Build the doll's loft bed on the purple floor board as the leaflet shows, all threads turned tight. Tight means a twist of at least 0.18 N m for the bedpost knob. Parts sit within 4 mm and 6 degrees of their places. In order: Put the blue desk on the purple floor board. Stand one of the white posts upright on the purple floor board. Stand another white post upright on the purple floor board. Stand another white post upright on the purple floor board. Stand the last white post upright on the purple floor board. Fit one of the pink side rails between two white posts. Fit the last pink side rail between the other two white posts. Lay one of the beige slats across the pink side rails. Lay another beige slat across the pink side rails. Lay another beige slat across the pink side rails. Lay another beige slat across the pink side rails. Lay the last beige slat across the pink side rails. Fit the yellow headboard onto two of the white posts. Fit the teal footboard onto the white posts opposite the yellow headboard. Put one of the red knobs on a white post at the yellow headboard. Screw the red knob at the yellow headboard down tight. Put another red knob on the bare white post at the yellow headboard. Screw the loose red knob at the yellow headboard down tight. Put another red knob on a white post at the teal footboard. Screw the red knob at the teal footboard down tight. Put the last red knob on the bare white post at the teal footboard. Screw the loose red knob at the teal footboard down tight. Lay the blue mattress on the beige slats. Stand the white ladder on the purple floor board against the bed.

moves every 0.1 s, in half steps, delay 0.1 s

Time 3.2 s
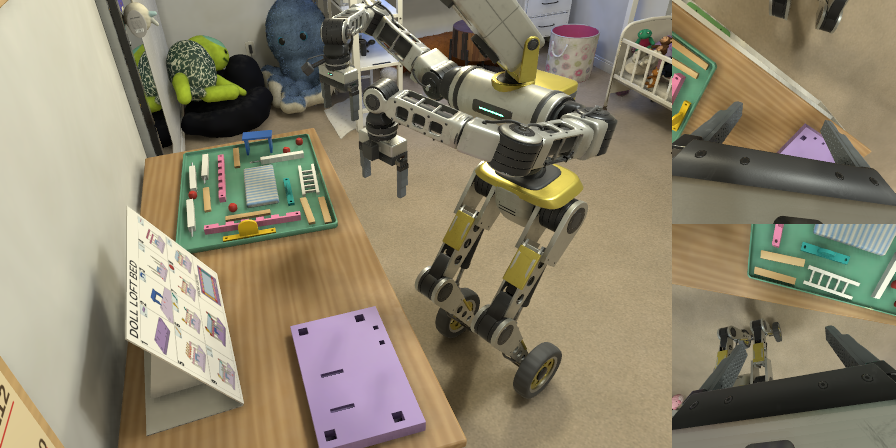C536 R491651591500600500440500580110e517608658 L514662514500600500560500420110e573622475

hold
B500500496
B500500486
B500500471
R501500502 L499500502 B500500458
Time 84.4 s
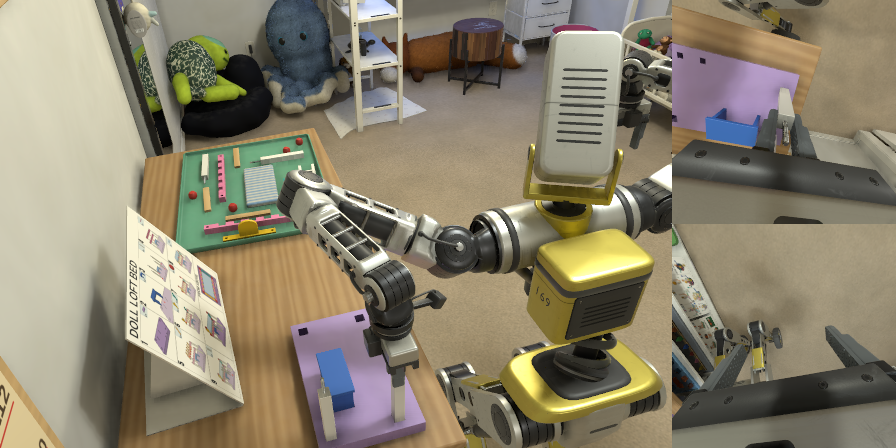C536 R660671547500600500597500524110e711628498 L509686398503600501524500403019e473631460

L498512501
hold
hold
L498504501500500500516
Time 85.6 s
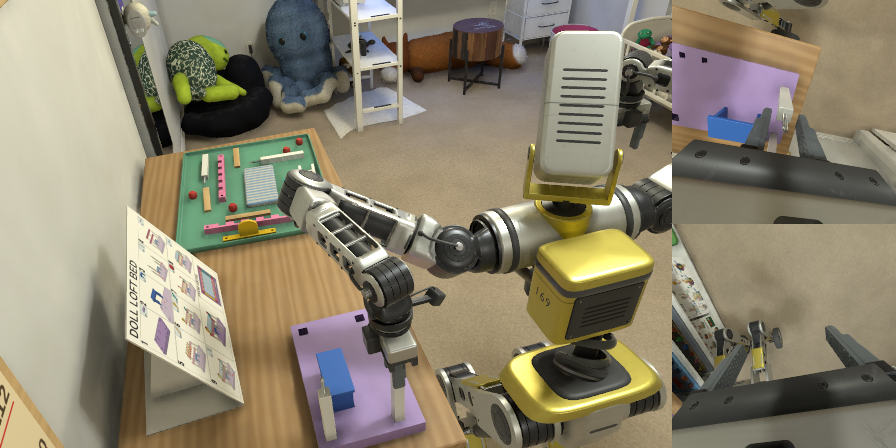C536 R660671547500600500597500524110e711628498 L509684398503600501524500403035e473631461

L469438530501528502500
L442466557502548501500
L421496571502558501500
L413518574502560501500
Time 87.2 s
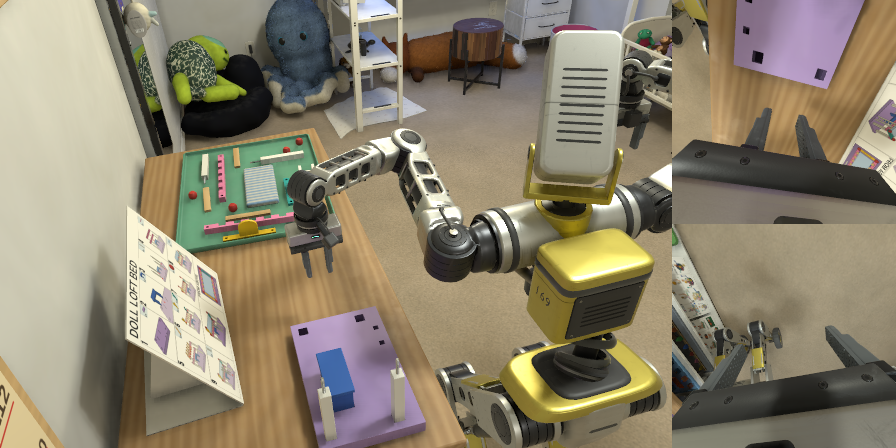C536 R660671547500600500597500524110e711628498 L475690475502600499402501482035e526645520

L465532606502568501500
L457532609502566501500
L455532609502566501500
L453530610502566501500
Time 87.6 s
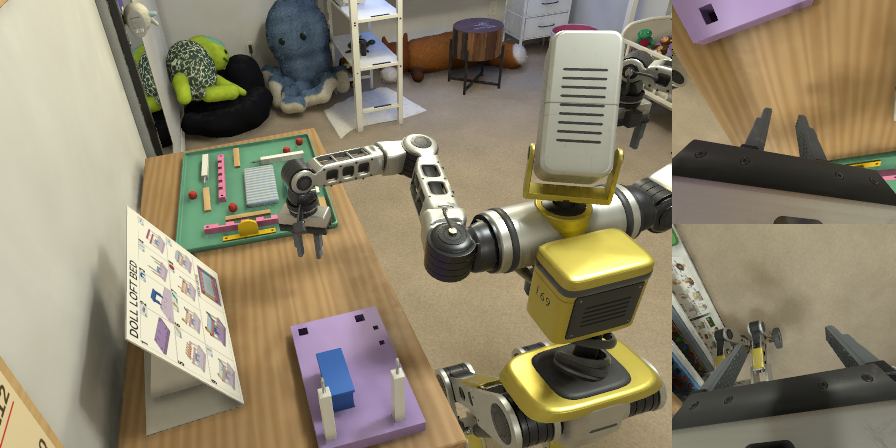C536 R660671547500600500597500524110e711628498 L467697498501600499406501533035e534649522

L453530610502566501500
L453530610502566501500
L451532608502566501500
L452530606502566501500
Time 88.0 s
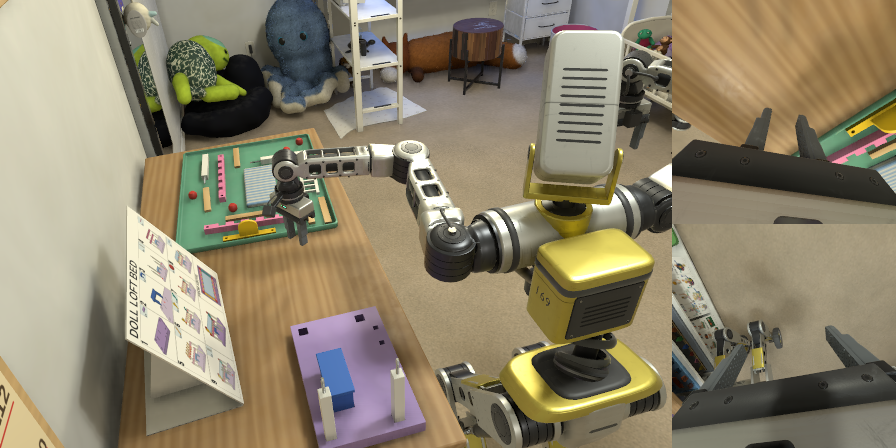C536 R660671547500600500597500524110e711628498 L457704523501600499434501575035e530653522

L456526598502560501500
L462524584502552501500
L469518565503540503500
L474512547503528503500
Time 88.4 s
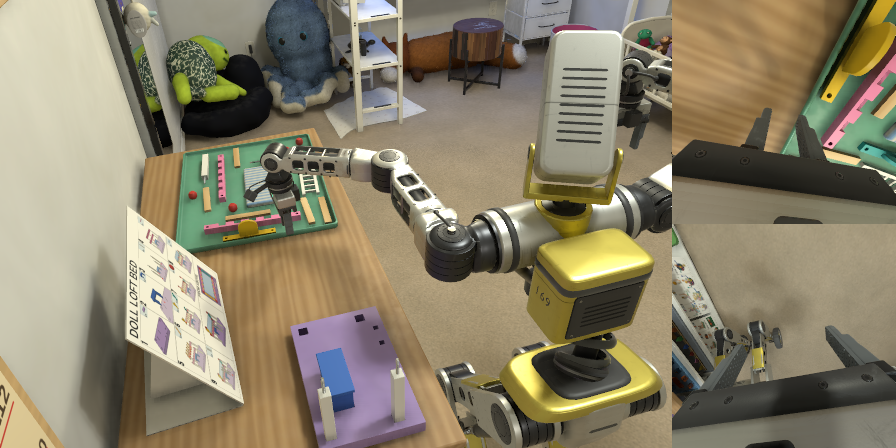C536 R660671547500600500597500524110e711628498 L449710543501600499472501596035e518656520

L484506523501514502500
hold
L498498501
L498498501
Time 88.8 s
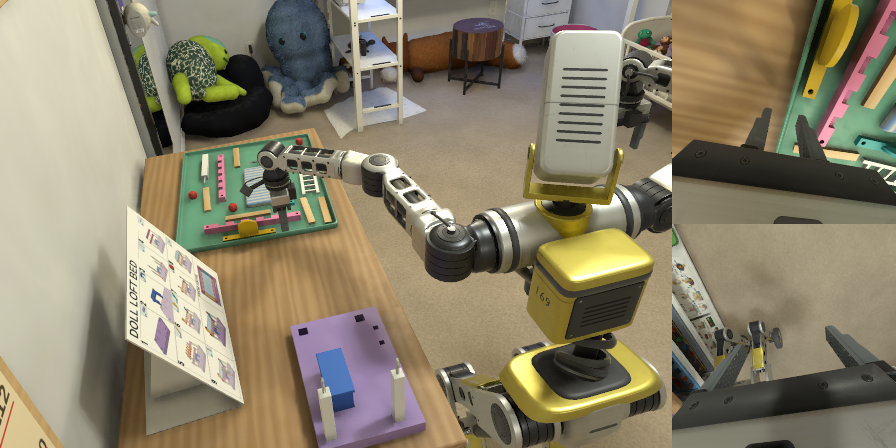C536 R660671547500600500597500524110e711628498 L447711547500600499481501598035e512658518

hold
B501500500
B505500500
B513500500
B523500500
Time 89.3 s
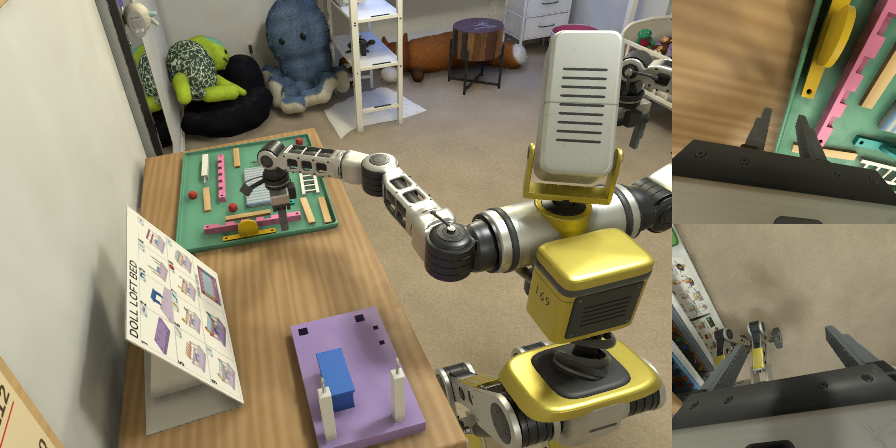C536 R660671548500600500597500524110e711628498 L447711548500600500481500598035e512657518

B532500500
B541500500
B548500499
B554500499
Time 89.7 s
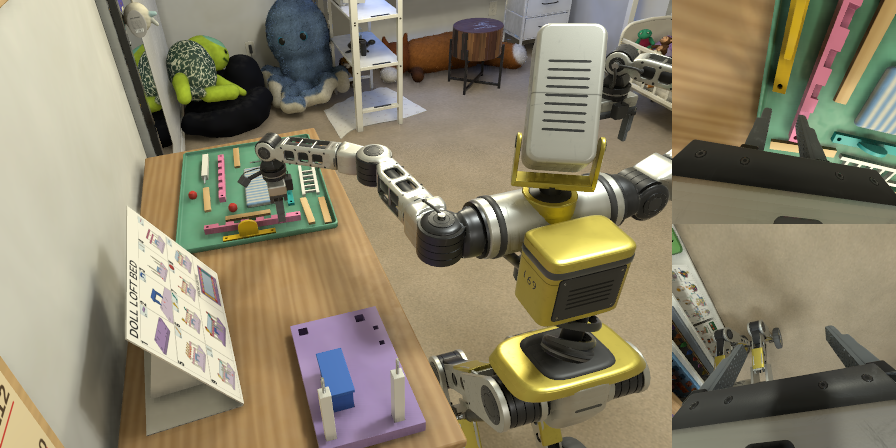C536 R657671561500600500597500524110e708628511 L443711561500600500481500598035e509657531

B559500500
B563500500
B566500499
B567500499
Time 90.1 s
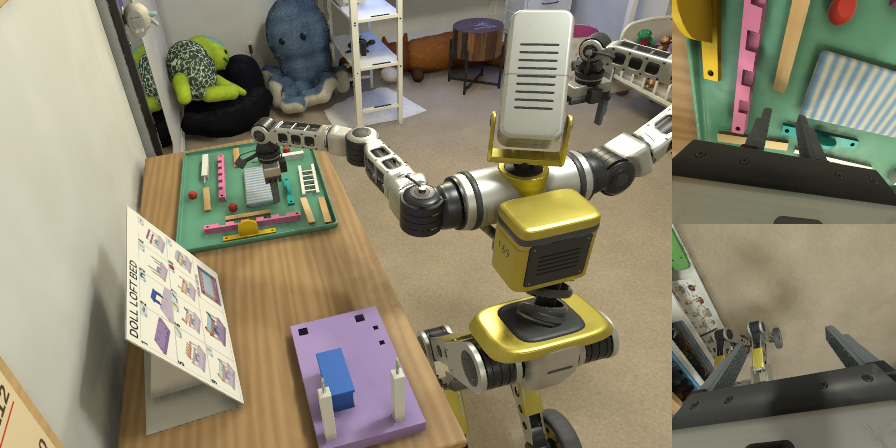C536 R651671586500600500597500524110e702628536 L437711586500600500481500598035e503657556

B567500500
B566500500
B564500499
B560500499
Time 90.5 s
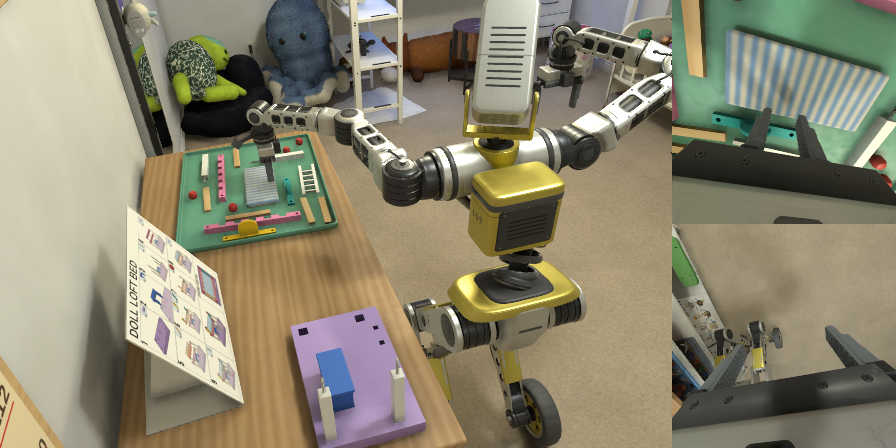C536 R644671615500600500597500523110e695628565 L430711616500600499481501598035e496657586

B554500500
B548500500
B541500500
B533500500
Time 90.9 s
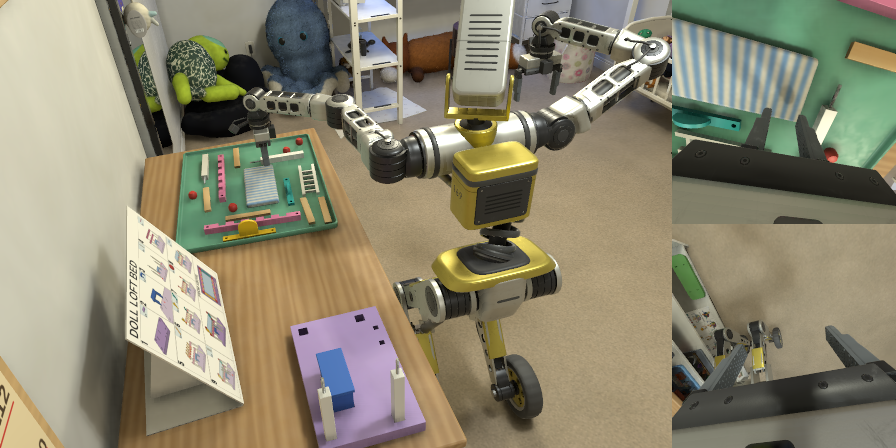C536 R638671639500600500597500523110e689628589 L425711640500600499481501598035e490657610

B524500500
B515500499
hold
hold
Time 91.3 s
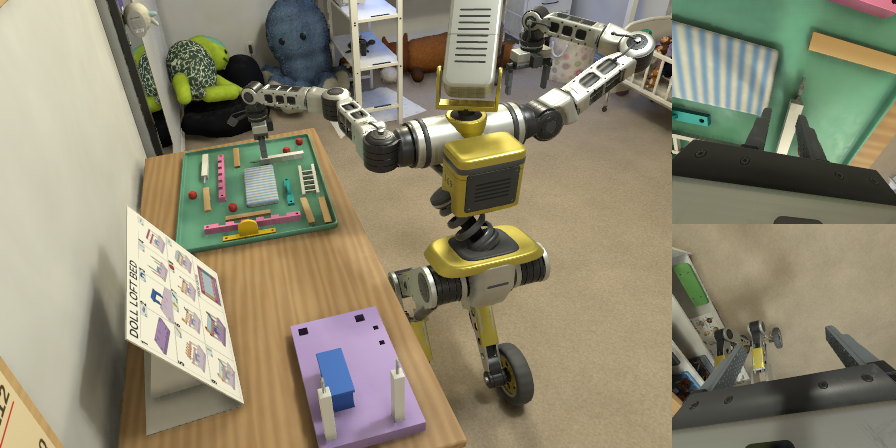C536 R636671650500600500597500523110e687628600 L422711651500600499481501598035e488657621

hold
hold
hold
hold
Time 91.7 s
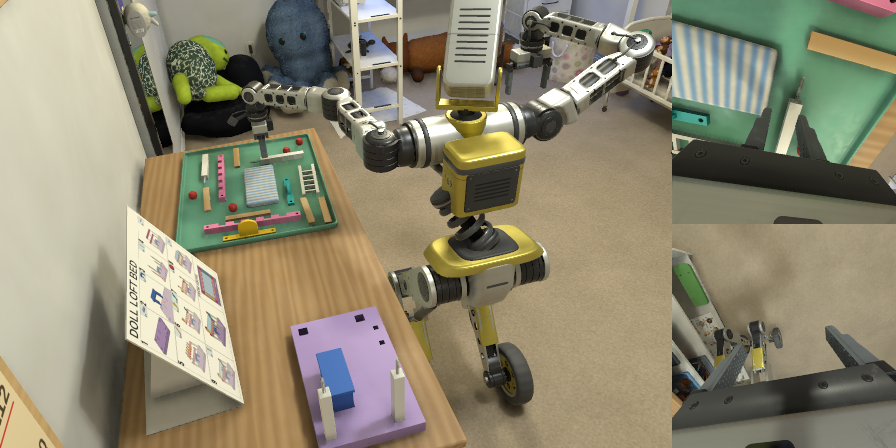C536 R636671650500600500597500523110e687628600 L422711651500600499481500598035e488657621

L500502513
L499506523
L497506518
L498504509
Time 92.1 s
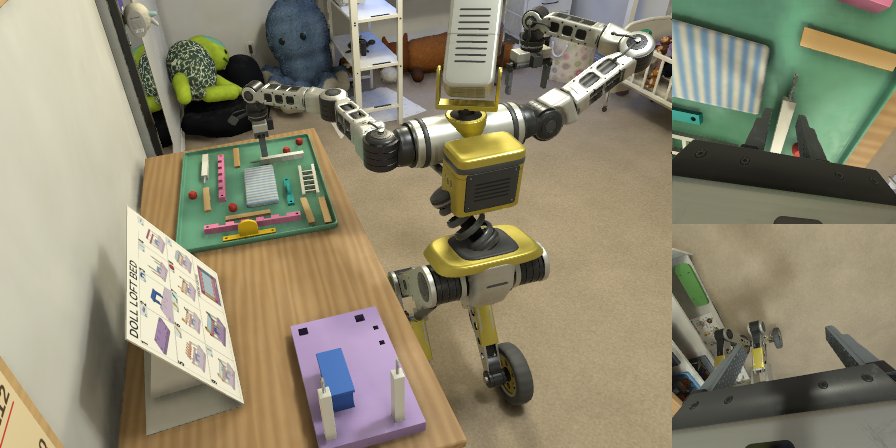C536 R636671650500600500597500523110e687628600 L422712654500600499481501598035e486658620

hold
hold
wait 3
L501510502500502500500
L501522502
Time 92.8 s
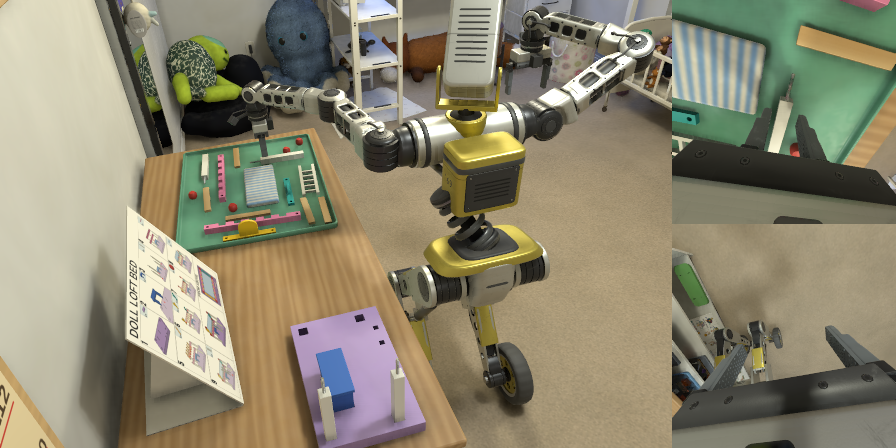C536 R636671650500600500597500523110e687628600 L422712655500600499481500598035e485658620

L500532500
L500532500502500499500
L500526500
L500518500
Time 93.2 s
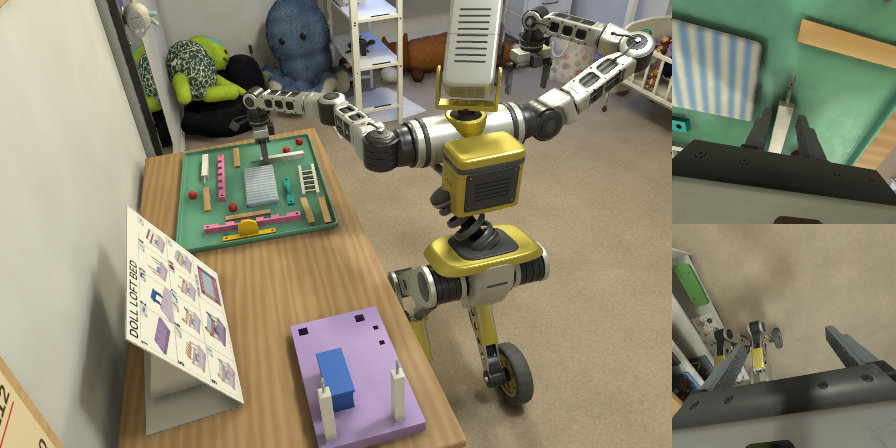C536 R636671650500600500597500523110e687628600 L422718655500600500482500598035e485661620

L500510500
hold
hold
L500500500500500500465
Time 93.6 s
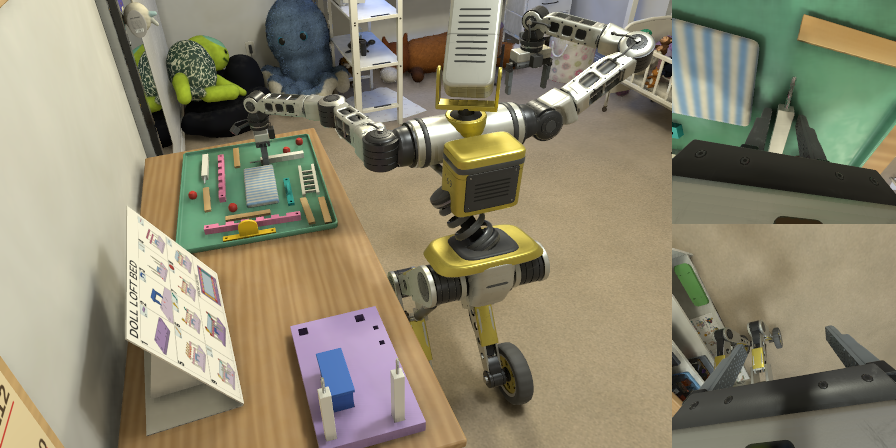C536 R636671650500600500597500523110e687628600 L422721655500600500482500598035e485662620

hold
hold
hold
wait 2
L500480500
